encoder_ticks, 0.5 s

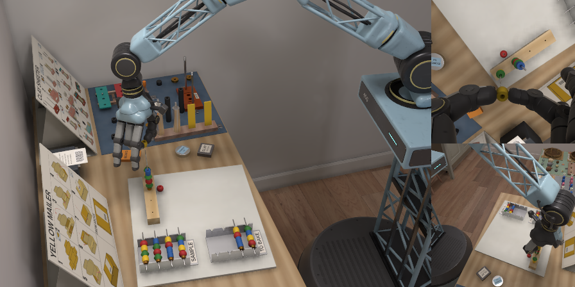R joints 12 53 10 73 -2 59 -59, 851 -60 175, -9 11 -99, 58 81 4, 14, tips 0 -21 158, 30 95 176, 0 16 159, -30 101 174. Torso joints 584. Camera 841 1237 1228, -12 -76 -63, -99 16 0
2183,2657,2158,2884,2022,2721,1380,14,0,-21,158,30,95,176,0,16,159,-30,101,174,584

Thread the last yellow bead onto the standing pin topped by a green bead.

2183,2677,2157,2890,2019,2694,1379,0,0,-17,156,30,95,176,0,11,157,-30,101,174,584
